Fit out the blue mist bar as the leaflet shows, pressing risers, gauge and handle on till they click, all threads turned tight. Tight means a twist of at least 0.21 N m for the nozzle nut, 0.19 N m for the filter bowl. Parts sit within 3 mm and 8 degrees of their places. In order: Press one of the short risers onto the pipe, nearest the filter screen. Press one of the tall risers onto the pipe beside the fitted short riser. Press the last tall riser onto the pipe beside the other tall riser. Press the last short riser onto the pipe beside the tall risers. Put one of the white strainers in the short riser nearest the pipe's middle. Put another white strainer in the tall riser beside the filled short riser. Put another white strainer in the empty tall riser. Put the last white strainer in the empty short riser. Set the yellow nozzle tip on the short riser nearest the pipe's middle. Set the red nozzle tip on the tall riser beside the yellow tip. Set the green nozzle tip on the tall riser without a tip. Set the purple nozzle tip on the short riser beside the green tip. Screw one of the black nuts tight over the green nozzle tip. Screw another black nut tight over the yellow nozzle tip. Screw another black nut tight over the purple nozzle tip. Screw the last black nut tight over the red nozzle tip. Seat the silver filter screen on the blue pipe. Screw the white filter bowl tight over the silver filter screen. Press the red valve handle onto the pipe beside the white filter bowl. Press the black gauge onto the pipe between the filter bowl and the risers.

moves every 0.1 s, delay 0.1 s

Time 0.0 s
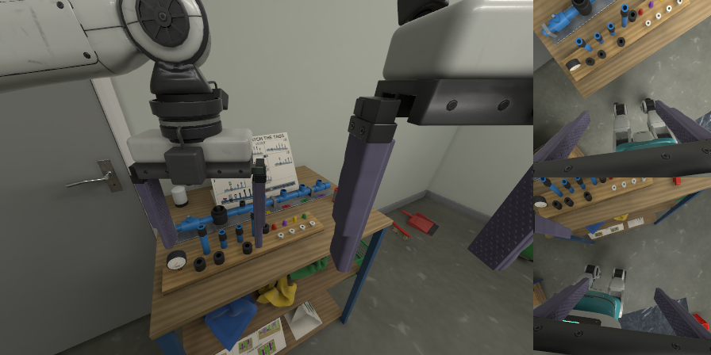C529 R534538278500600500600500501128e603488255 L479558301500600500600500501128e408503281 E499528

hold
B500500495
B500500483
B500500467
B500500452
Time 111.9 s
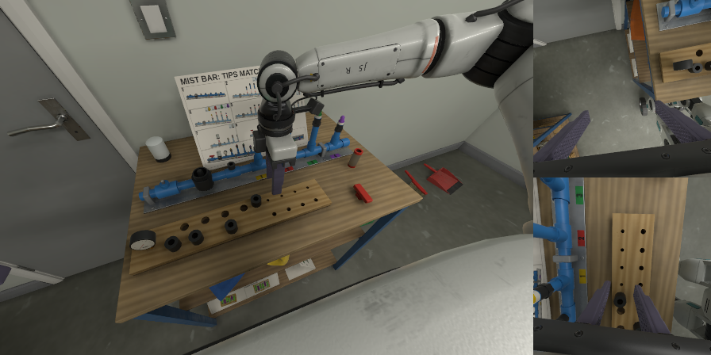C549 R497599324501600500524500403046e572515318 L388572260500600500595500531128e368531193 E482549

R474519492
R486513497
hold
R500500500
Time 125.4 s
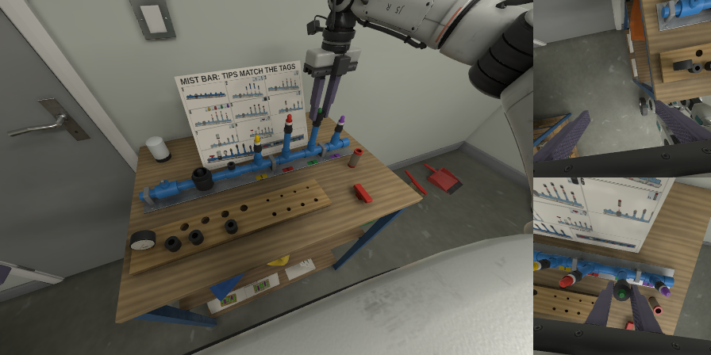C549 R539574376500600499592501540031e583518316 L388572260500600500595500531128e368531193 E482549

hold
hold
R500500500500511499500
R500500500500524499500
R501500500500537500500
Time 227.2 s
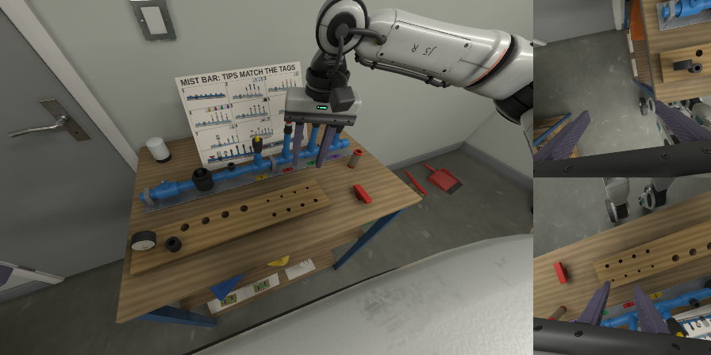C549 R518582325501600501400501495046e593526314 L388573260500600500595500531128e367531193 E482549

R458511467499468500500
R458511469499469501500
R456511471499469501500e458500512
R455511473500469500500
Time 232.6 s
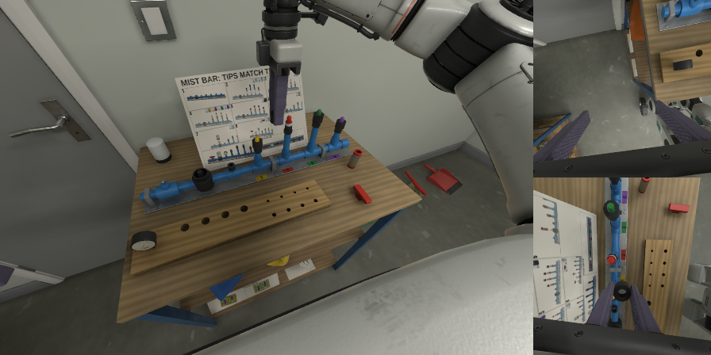C549 R512563363499600499523499403030e569517319 L388573260500600500595500531128e367532192 E482549

R521505522
R511509512
R504505505
hold
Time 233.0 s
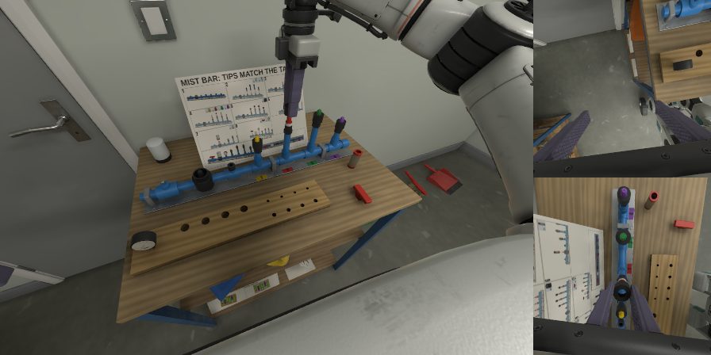C549 R516565367500600500523500403030e570518319 L388573260500600500595500531128e367532192 E482549

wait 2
R500500500
R500501500
R500502499
R500504499
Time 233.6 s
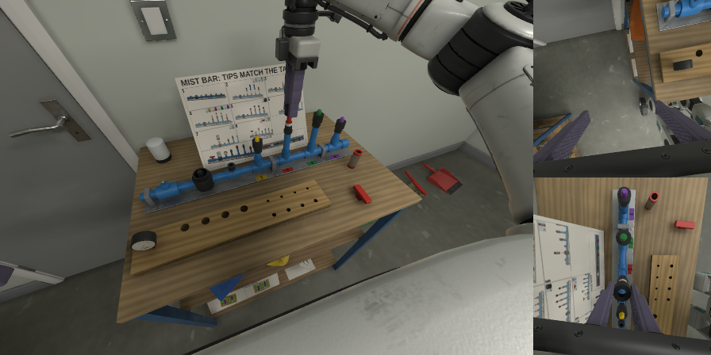C549 R516566367500600500523500403030e570518319 L388573260500600500595500531128e368532192 E482549

R499505500
R499505500
R500506500
R500506500
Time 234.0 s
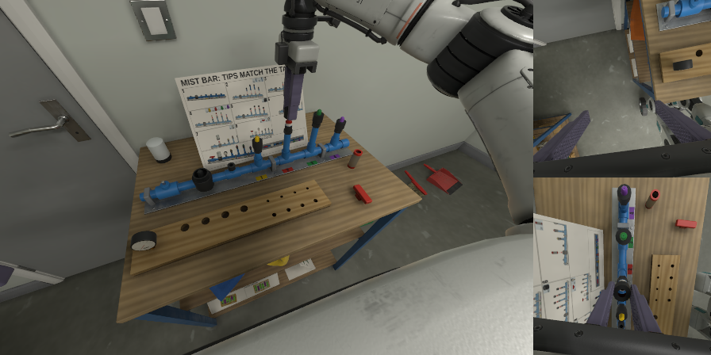C549 R516568367500600500523500403030e571519320 L388573260500600500595500531128e368532192 E482549

R500505500
R500505500
R500505500
R500505500
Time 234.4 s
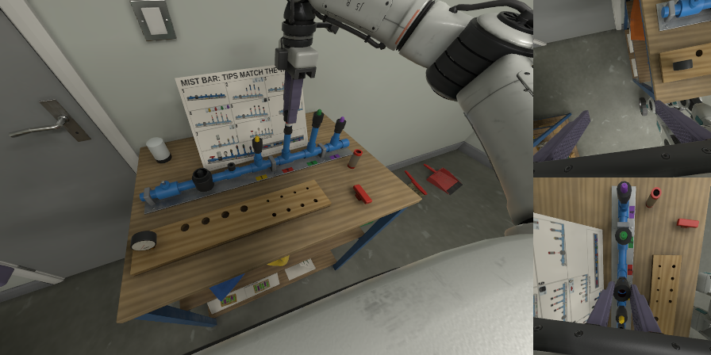C549 R516570367500600500523500403030e571520320 L388573260500600500595500531128e367532192 E482549

R500506500
R500506500
R501506500
R501505500
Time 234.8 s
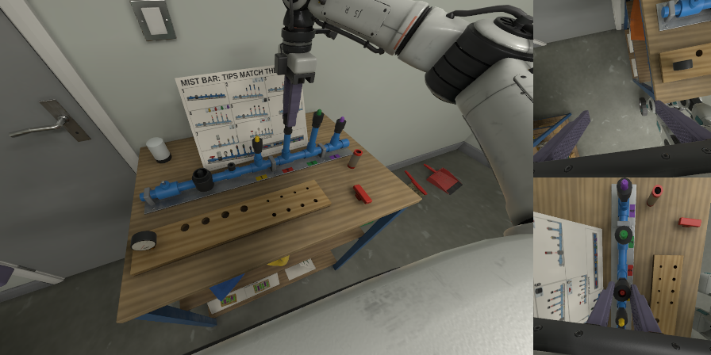C549 R516573367500600500523500403030e572522320 L388573260500600500595500531128e368532192 E482549

R500505500
R500505500
R500506500
R500506500
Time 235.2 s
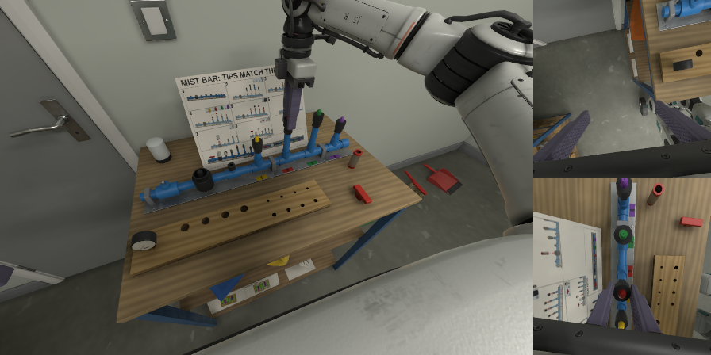C549 R516575367500600500523500403030e572523320 L388573260500600500595500531128e368532193 E482549

R500500500
hold
hold
hold
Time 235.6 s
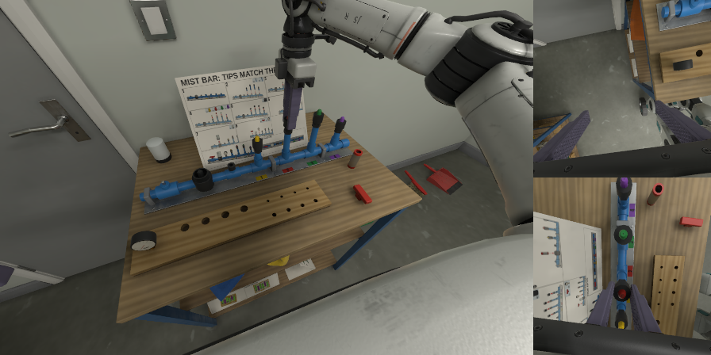C549 R516575367500600500523500403030e572523320 L388573260500600500595500531128e368532192 E482549

hold
hold
R500500500500511500500
R500500500500524500500
R500500500500536500500
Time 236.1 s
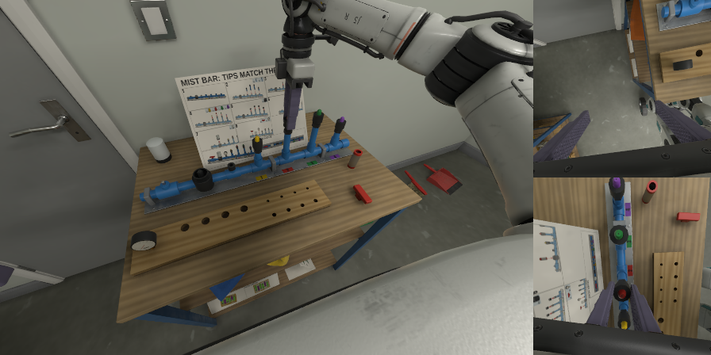C549 R516575367500600500505500400030e572522320 L388573260500600500595500531128e367532192 E482549

R500500501501546500500
R500500501501550500500
R500500501500551500500
R500500501500551500500
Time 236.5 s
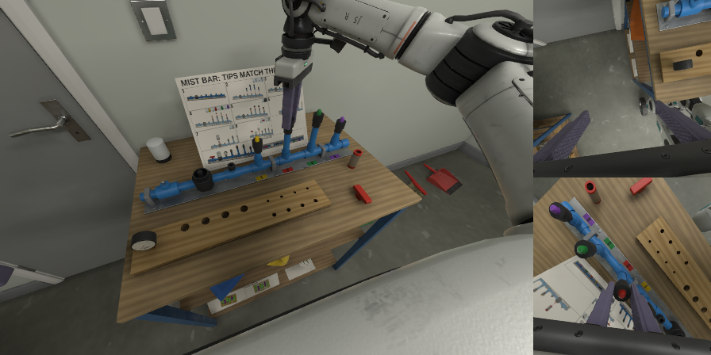C549 R516575367500600500436500423030e572522320 L388573260500600500595500531128e367532193 E482549

R500500501501551499500
R500500501501552499500
R500500501500552500500
R500500501500551500500
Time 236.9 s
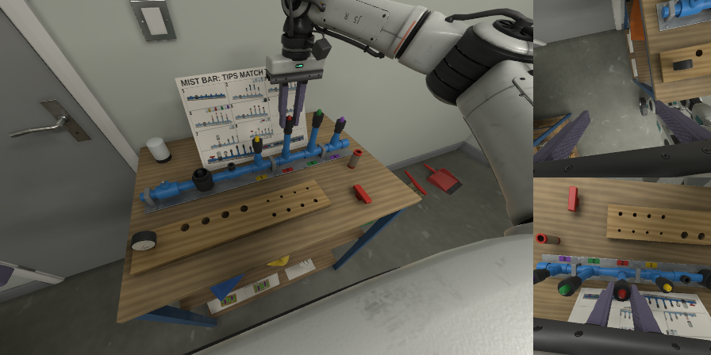C549 R516575367500600500400500491030e572522320 L388573260500600500595500531128e367532193 E482549

R500500501500551499500e500494498
R500500501500551499500
R501500501500551499500
R501500501500551500500
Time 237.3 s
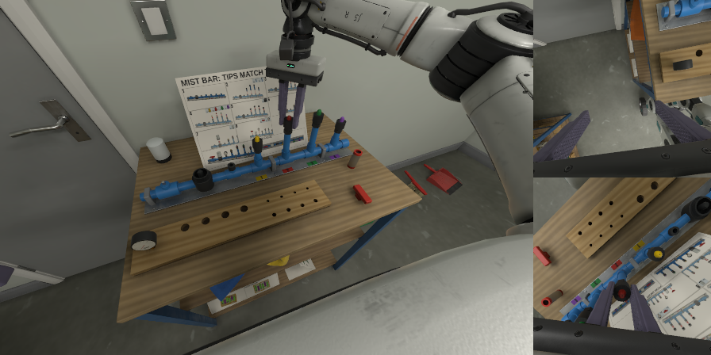C549 R516575367500600500430500572030e572520320 L388573260500600500595500531128e368532193 E482549

R501500501500552500500
R501500501500552499500
R501500500500551499500
R501500500500551500500
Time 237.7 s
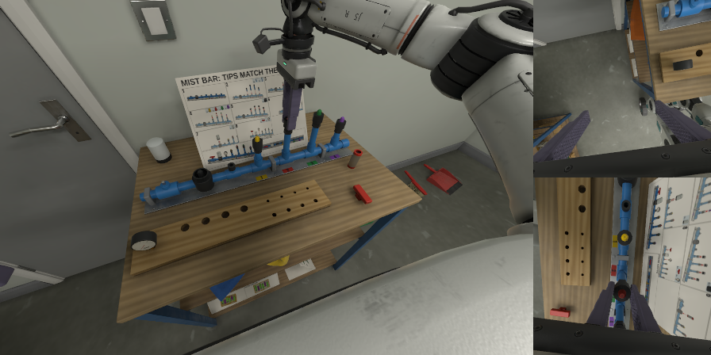C549 R516575367500600500502500600030e572520319 L388573260500600500595500531128e368532192 E482549

R501500500499548500511
R501500500499530500500
hold
hold
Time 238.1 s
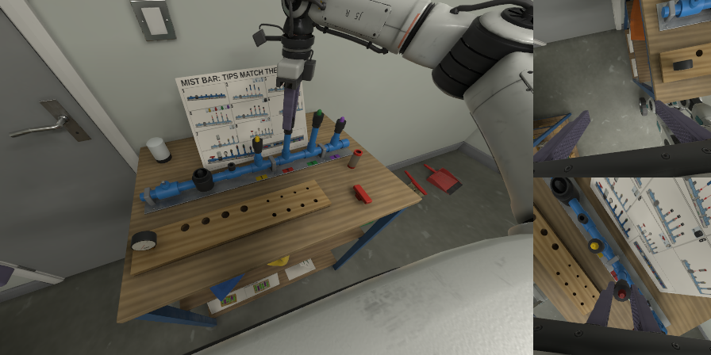C549 R516575367500600500538500593034e573519319 L388573260500600500595500531128e368532192 E482549

hold
hold
R499500500500498500500
R499501500500489500500
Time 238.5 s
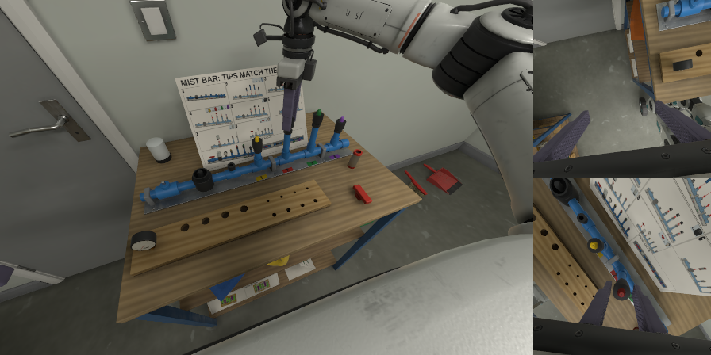C549 R516575367500600500537500593041e572519319 L388573260500600500595500531128e367532192 E482549

R500501500500477500500
R500500500500464500500
R500500500500454500500
R500500500500450500500
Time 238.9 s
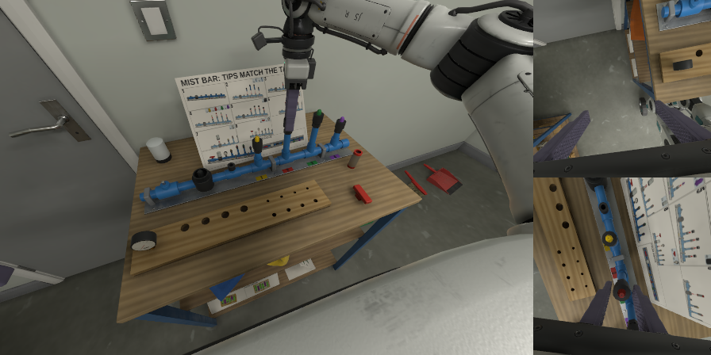C549 R516575367500600499476501597041e572520319 L388573260500600500595500531128e368532192 E482549

R500500500500449500500
R500500500500448500500
R500500500500448500500
R500500500500449500500
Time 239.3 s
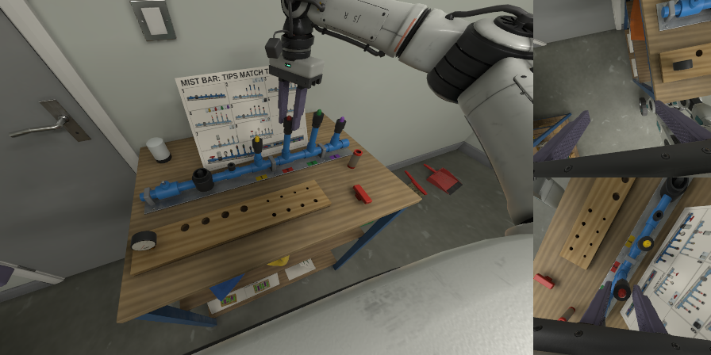C549 R516575367501600500414501550041e572521320 L388573260500600500595500531128e368532192 E482549

R500500500500449500500e501498499
R500500500500449500500
R500499500500449501500
R500500500500449501500
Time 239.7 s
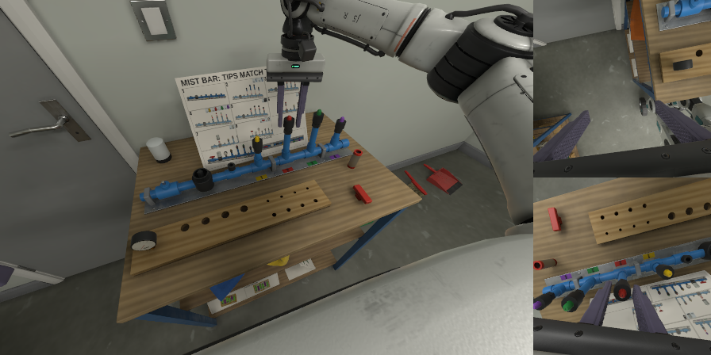C549 R516575367500600500401500484041e572521320 L388573260500600500595500531128e368532192 E482549

R500501500500449500500
R500500500500448500500
R500499500500448500500
R500500500500449500500
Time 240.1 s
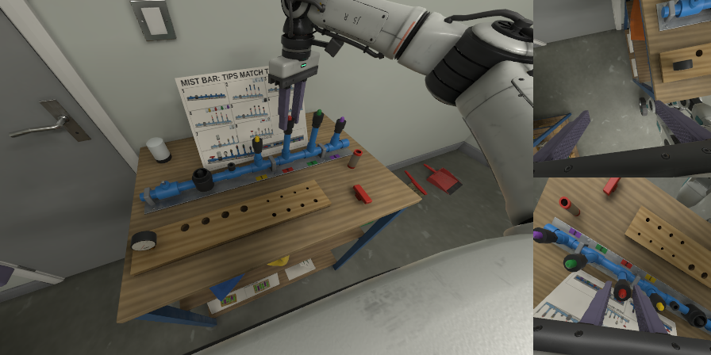C549 R516575367500600500451500413041e572522320 L388573260500600500595500531128e368532192 E482549

R500500500500449500500
R499500500500449500500
R500500500500449500500
R500500500500449500500
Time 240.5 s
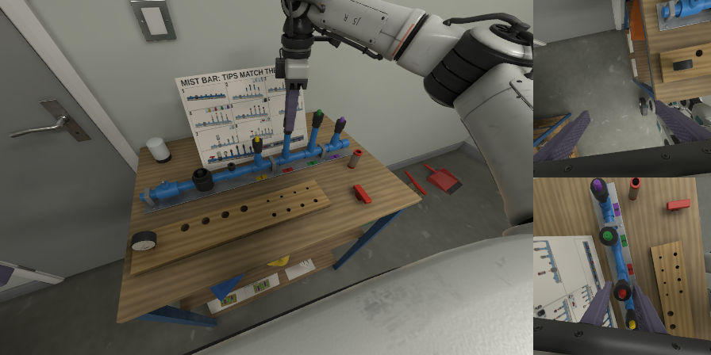C549 R516575367500600500518500402041e572523320 L388573260500600500595500531128e368532192 E482549

R500500500500449500500
R500501500500448500500
R500500500500448500500
R500500500500449500500
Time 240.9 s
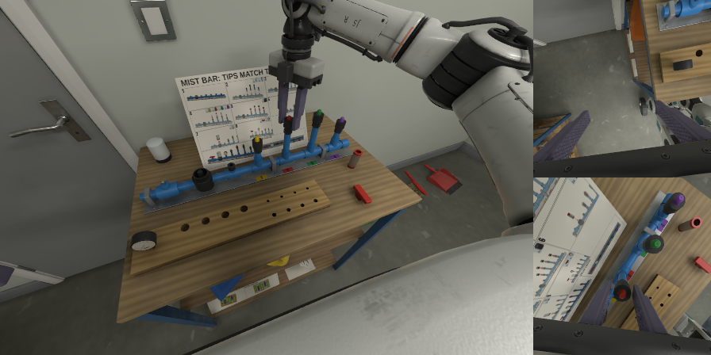C549 R516575367500600500588501453041e572524320 L388573260500600500595500531128e367532192 E482549

R500500500500449500500
R500500500499449500500
R500500500500449500500e499497500
R500500500500449500500
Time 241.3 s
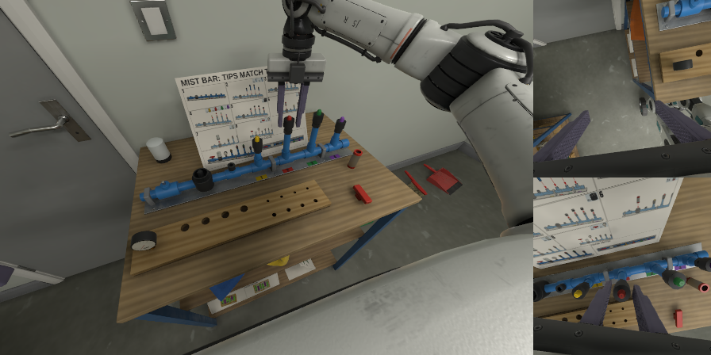C549 R516575367499600500596501529041e572524320 L388573260500600500595500531128e368531192 E482549

R501499500500452500500
R500500500500470500500
hold
hold
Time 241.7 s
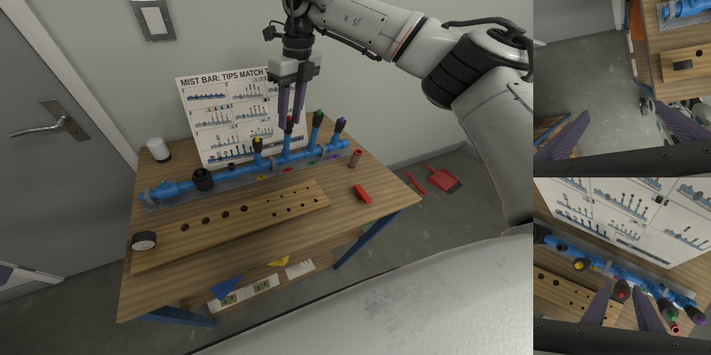C549 R516575367500600499579501562041e572524320 L388573260500600500595500531128e367531192 E482549

R500500500500500500460
hold
hold
hold
hold
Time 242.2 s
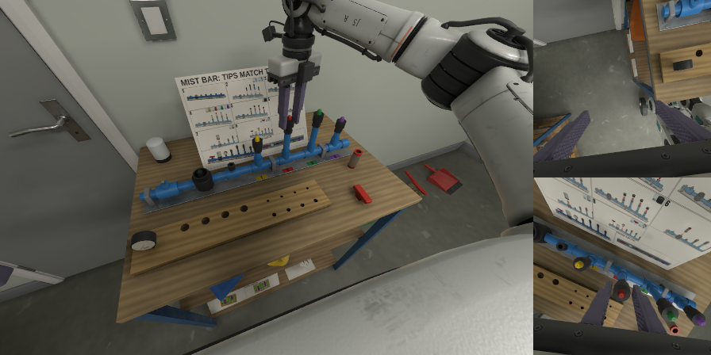C549 R516575367500600499579501562030e572524320 L388573260500600500595500531128e368531192 E482549

hold
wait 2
R500500500500511500500
R500500500500524500500
R500500500500537500500
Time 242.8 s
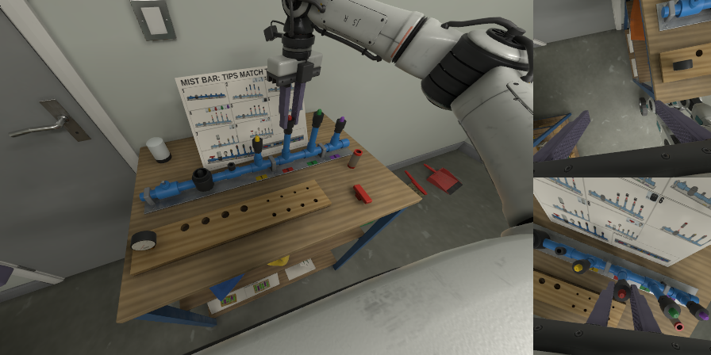C549 R516575367500600499588501547030e572524320 L388573260500600500595500531128e367531192 E482549

R500500500500547500500
R500500500500550500500
R500500500500551500500
R500500500500552500500
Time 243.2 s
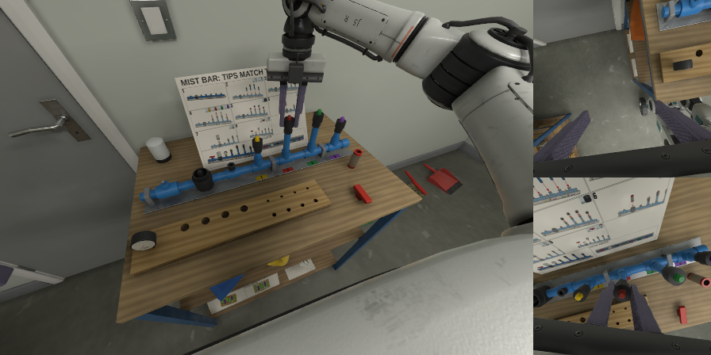C549 R516575367499600500593500464030e572524320 L388573260500600500595500531128e367531192 E482549

R500500500500552500500
R500500500500551500500
R500500500500551500500
R500500500500551500500e501496499
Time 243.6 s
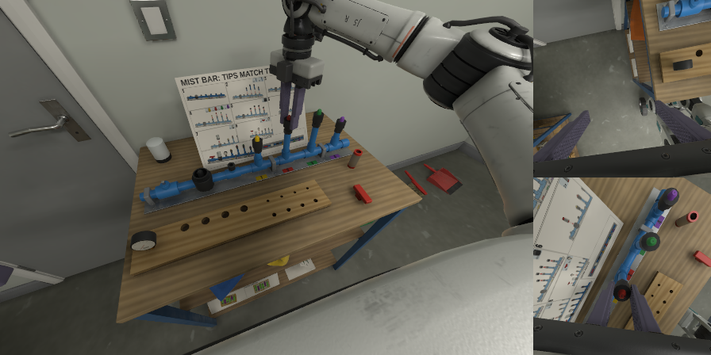C549 R516575367500600500549501413030e573524320 L388573260500600500595500531128e367531192 E482549

R500500500500552500500
R500500500500552500500
R500500500500551500500
R500500500500551500500
